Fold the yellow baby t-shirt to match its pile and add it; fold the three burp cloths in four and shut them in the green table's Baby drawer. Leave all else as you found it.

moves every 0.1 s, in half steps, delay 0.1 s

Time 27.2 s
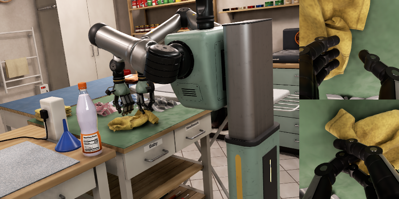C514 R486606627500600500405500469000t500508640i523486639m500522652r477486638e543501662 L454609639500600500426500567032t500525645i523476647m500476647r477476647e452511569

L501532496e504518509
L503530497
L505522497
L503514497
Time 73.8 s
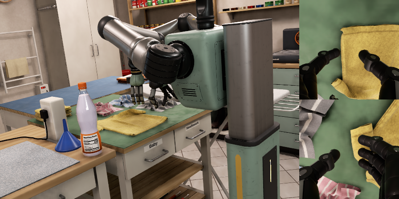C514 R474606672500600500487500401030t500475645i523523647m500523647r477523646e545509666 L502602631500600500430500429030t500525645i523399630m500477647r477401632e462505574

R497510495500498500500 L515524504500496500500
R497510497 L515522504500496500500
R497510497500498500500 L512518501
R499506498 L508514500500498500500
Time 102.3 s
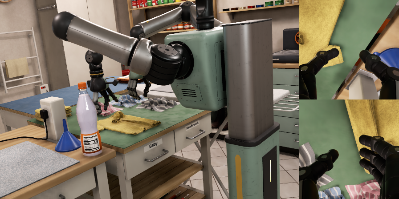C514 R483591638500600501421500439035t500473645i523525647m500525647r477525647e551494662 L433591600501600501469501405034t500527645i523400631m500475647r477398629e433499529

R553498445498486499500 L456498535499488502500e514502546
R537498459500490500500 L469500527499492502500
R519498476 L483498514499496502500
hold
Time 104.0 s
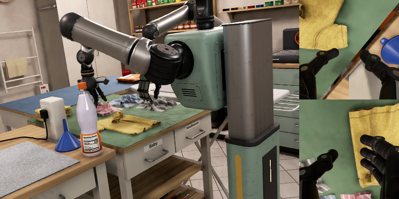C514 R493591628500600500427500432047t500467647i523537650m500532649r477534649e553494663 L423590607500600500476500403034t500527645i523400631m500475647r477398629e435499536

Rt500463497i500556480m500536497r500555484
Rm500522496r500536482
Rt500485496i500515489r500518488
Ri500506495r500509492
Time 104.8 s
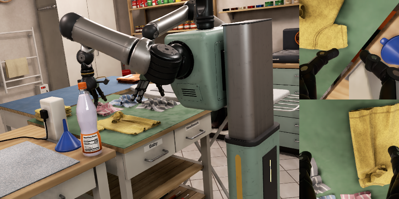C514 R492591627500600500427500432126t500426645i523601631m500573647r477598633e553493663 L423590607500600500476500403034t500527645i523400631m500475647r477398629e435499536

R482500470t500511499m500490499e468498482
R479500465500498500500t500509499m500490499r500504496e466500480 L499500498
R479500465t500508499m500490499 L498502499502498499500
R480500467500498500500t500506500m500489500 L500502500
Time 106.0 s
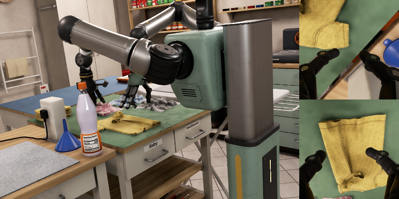C514 R479592607501600501429502429061t500454645i523599632m500532646r477598633e533494649 L422594608500600503480503402032t500526645i523401632m500476647r477398629e433502535

R484504475502498501500t500509500m500495500 L499508502502496499500
R484504475502498499500t500510500m500497500 L499508502
R486504475t500511500e478500475 L500508500
R488506478500498500500t500512499 L500508500500498500500
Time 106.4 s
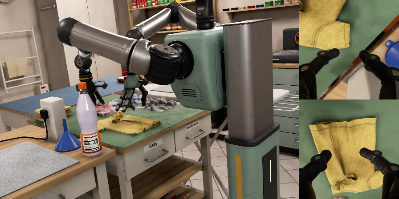C514 R475594602502600502430503428044t500463645i523599632m500525646r477598633e528494643 L421596608501600504482504402032t500526645i523401632m500476647r477398629e433503535

R488506478t500502499m500495499r500504496 L500508500
R488506478500498500500t500504499i500501499m500490498r500502498 L500510500502498501500
R490506478t500502500i500503497m500500501r500505496 L500512500
R490506478500498500500t500504500m500503501 L500510500502498501500
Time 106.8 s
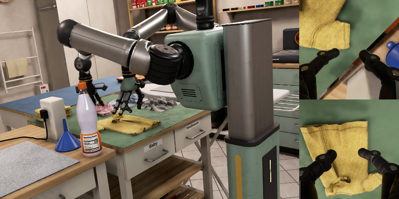C514 R472595597503600502431503427032t500470644i523599632m500519645r477597634e524496639 L420599608501600504483505401032t500526645i523401632m500476647r477398629e432505535

R489508482500498500500t500501500m500504501 L499508502
R490510483t500503500i500503498m500503500 L499510502502498501500
R490512483 L501512502
R490516483502498499500i500504496m500501500 L502514501500498500500
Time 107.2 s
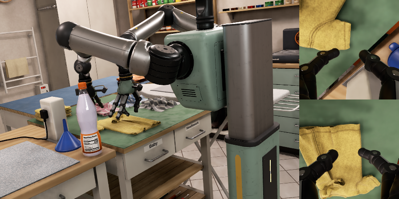C514 R469597593503600502432504427033t500472645i523599632m500523647r477601630e521497636 L420601609501600505484505401032t500526645i523401632m500476647r477398629e431506535

R492522485i500502498 L500516500501496498500
R492526483 L498518501
R492528485 L499518502502498501500
R493528488502498501500 L501518502
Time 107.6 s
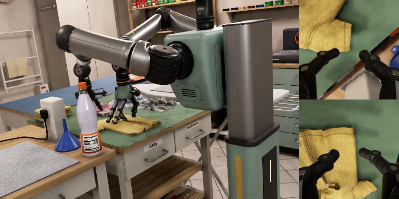C514 R467602589504600503433505426032t500474645i523602629m500524647r477602630e517500632 L419605609501600506487506401032t500526645i523401632m500476647r477398629e431509535

R495528490 L502516501502498501500
R496522491e487512486 L500512500
R498516493500500500500 L500510500
R501510496 L502506501
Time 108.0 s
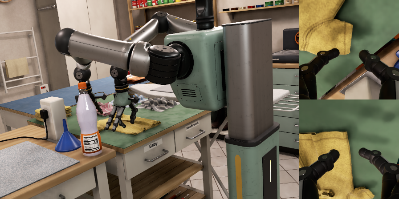C514 R465608587504600504433506426032t500474645i523602629m500524647r477602630e513504628 L418609609501600507488507401032t500526645i523401632m500476647r477398629e430511535

hold
R502498501500500500500
hold
hold
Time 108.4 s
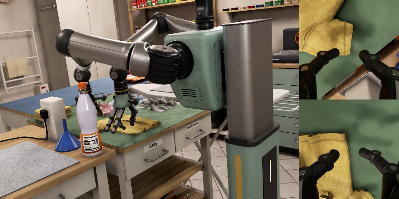C514 R465610586505600504433506426032t500474645i523602629m500524647r477602630e513505628 L418610609501600507488507401032t500526645i523401632m500476647r477398629e430512535

R504504501 L504504501
R506512502 L504510501
R507518504 L503516503
R507522504 L503518503
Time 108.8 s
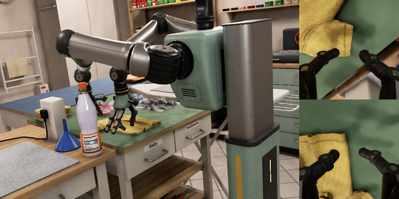C514 R465612587505600504433506426032t500474645i523602629m500524647r477602630e512506628 L418612609501600507488507401032t500526645i523401632m500476647r477398629e429513536

R507522504 L503518503
R505520504 L503516503e503506511
R506514502 L504512501
R506508502 L504508501
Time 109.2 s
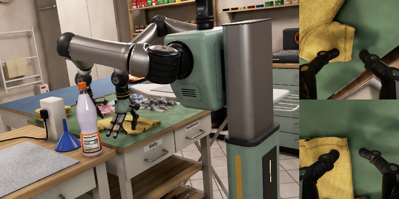C514 R466616588505600504433506426032t500474645i523602629m500524647r477602630e511509629 L419616610501600507488507401032t500526645i523401632m500476647r477398629e430515537

R504504501
hold
hold
hold
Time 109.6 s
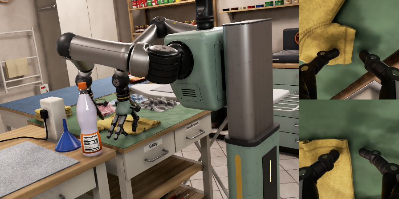C514 R466617588505600504433506426032t500474645i523602629m500524647r477602630e511510629 L419617610501600507488507401032t500526645i523401632m500476647r477398629e430515538

hold
hold
R503496503
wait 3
R502500499 L502500501
R502502499 L502502501
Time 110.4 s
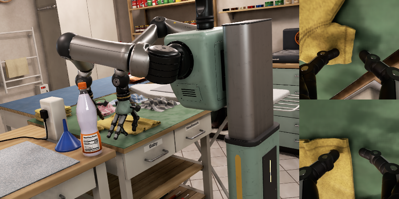C514 R466617588505600504433506426032t500474645i523602629m500524647r477602630e512509629 L419617610501600507488507401032t500526645i523401632m500476647r477398629e430515537

R502502501 L504504499
R502502501 L504504499
R504504501
R504504501 L504504501
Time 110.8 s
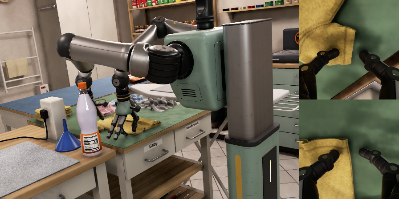C514 R466618588505600504433506426032t500474645i523602629m500524647r477602630e511510629 L419617610501600507488507401032t500526645i523401632m500476647r477398629e430516538

R504504501
hold
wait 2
Rt500503501m500498501 Lt500497500m500504500
Rt500504501m500496501 Lt500496500m500505500
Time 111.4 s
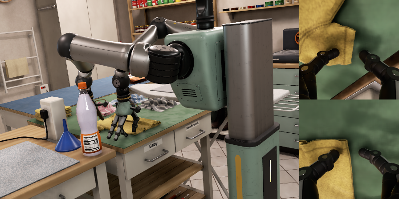C514 R466618588504600504433506426032t500474645i523602629m500524646r477602630e511510629 L419617610501600507488507401032t500526645i523401632m500476647r477398629e430516538

Rt500504500 Lm500505500
Rt500505500m500495500 Lt500495500m500505500
Rt500506500m500495500 L504504501m500505500
Rm500495500 Lt500496500m500505500
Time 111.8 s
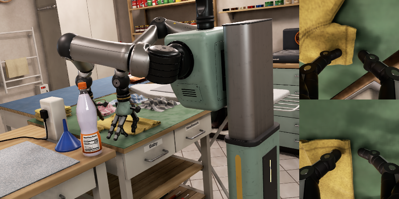C514 R466618588504600504433506426024t500479645i523602629m500521647r477602630e511510629 L418617610501600507488507401024t500523645i523401632m500482647r477398629e430516538

Rt500505500m500495500 Lt500496500m500505500
Rt500506500m500495500 Lt500496500m500505500
Rt500506500m500495500 L504502501t500496500m500506500
Rt500506500m500496500 Lt500496500m500506500
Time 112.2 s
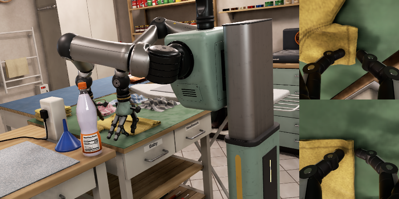C514 R466618588504600504433506426015t500484645i523602629m500516646r477602630e511510629 L418618610501600507488507401017t500521645i523401632m500486647r477398629e430516538

Rt500506499m500496500 Lt500496500m500506499
Rt500506499m500496500 Lt500496500m500506499
R502504499t500505500m500496500 L504504499t500496500m500506500
Rt500505500m500496500 Lt500496500
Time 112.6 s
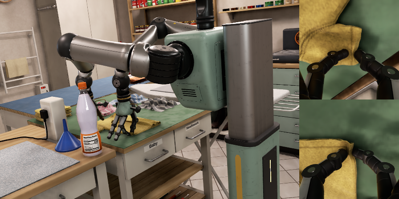C514 R466619588505600504433506426005t500489645i523602629m500512646r477602630e511510629 L419618611501600507488507401007t500517645i523401632m500493646r477398629e430516538

Rt500504500m500496500 Lt500496500m500505500
Rt500499500m500495500 Lt500496500m500505500
Rt500499500 Lt500495500
R502502499m500494500 L502506499m500501499
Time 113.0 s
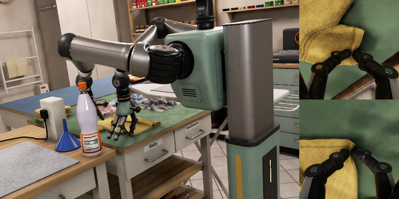C514 R466618588504600504433506426000t500491645i523602629m500509647r477602630e511510629 L419617611501600507488507401000t500514645i523401632m500497648r477398629e430516538

Rm500494500 Lt500497499m500505498
R504504501m500493499 L502506499t500493497i500498499m500512495r500502502
Rt500502499m500497499 Lt500490495i500502502m500518491r500506505
Rt500507497i500499501m500491496r500499500 L502504499t500488495i500505504m500520490
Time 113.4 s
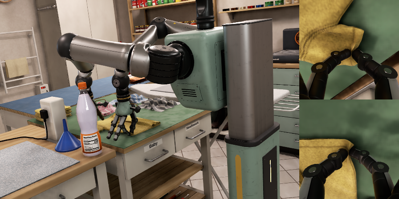C514 R466618588504600504433506426000t500489646i523602629m500507648r477602630e511510629 L419617611501600507488507401000t500514645i523400632m500497647r477399631e430516538

Rt500511495i500494505m500485492r500497503 Li500506505r500506505
Rt500513494m500481490r500494505 Li500506505r500506505
R504502501i500494505r500493505 Li500506505r500507505
Ri500494505r500493505 Lr500507505
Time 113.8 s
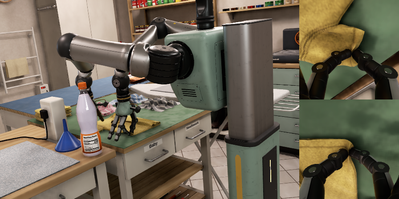C514 R466618588504600504433506426000t500490645i523598633m500507647r477597634e511510629 L419617611501600507488507401000t500514645i523406637m500497647r477405636e430516538

Ri500493505r500493505 Li500504503
R504504501i500493505r500493504 Lr500505503
Ri500493504r500493504
Ri500493504r500495503
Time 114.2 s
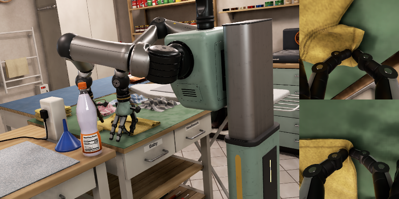C514 R466618588504600504433506426000t500490645i523590639m500507647r477588640e511510629 L419617611501600507488507401000t500514645i523411640m500497647r477412641e430516538

Ri500494504r500494503 Lr500503502
Ri500494503 Lr500503501
R504502501 L502506499
Ri500498501r500496502
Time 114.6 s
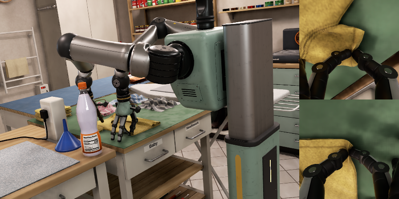C514 R466618588504600504433506426000t500490645i523583643m500507647r477581644e511510629 L419617611501600507488507401000t500514645i523411640m500497647r477417643e430516538

Ri500497501 L502504499r500503501
Ri500497501r500497501 Lr500505502
hold
Ri500498501
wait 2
R504500501 L504502499
R504496501502500501500 L504498499
R504492501 L504492499
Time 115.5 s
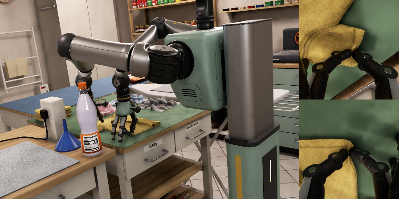C514 R466618588504600504433506426000t500490645i523579645m500507647r477578645e511510629 L419617611501600507488507401000t500514645i523411640m500497647r477422645e430516538

R504486501 L504486499
R506484502 L506482500
R506486502 L506484500
R504490499 L504488501
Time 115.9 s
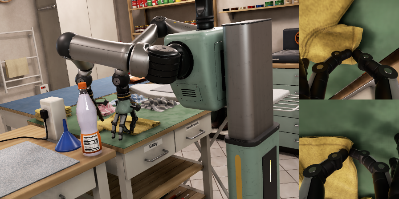C514 R466616588504600505433506426000t500490645i523578645m500507647r477578645e512508630 L419615611501600507488507401000t500514645i523411640m500497647r477422645e430514537

R502492499 L504492501
hold
L502496499
hold
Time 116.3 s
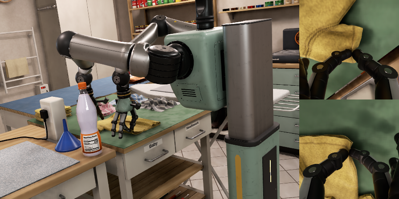C514 R466615588504600505433506426000t500490645i523578645m500507647r477578645e512508630 L419614611501600507488507401000t500514645i523411640m500497647r477422645e430514537

hold
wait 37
L504498501
R504494501498500501500 L505490504499504502500
R505492504497500503500 L508482507499510502500
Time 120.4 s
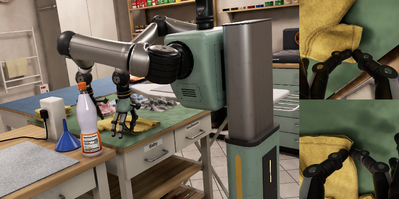C514 R466615588504600505433507426000t500490645i523578645m500507647r477578645e512508630 L419614611501600507488507401000t500514645i523411640m500497647r477422645e430514537

R509490505494500507500 L512472510498516499500
R509488505494500507500 L515468515498520499500
R509488505492500506500 L516468517499520502500
R508488507492500506500 L516472515498520501500
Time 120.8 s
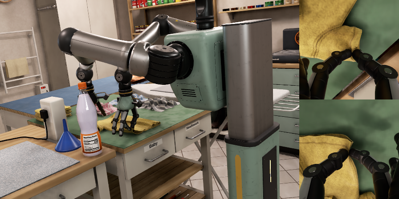C514 R467613589500600501433501426000t500490645i523578645m500507647r477578645e516507636 L421608613501600506475506403000t500514645i523411640m500497647r477422645e432510540

R508490507494500507500 L518472518498522501500
R510492507494500507500 L519476520498522501500
R510492507492500506500 L521480521498520501500
R510494507492500506500 L523480521498520501500
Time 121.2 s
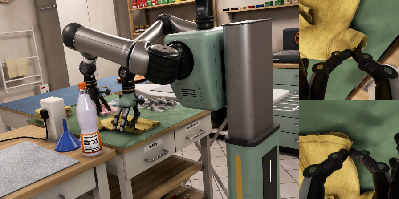C514 R469611590496600496433494426000t500490645i523578645m500507647r477578645e519507641 L424603617501600504461504408000t500514646i523411640m500498647r477422645e435507544

R510494507494500507500 L524480524498520501500e526484533
R510494509494500507500 L524482526498520501500
R510494509494500505500 L526484524498522501500
R510496509494500505500 L526486524498522501500
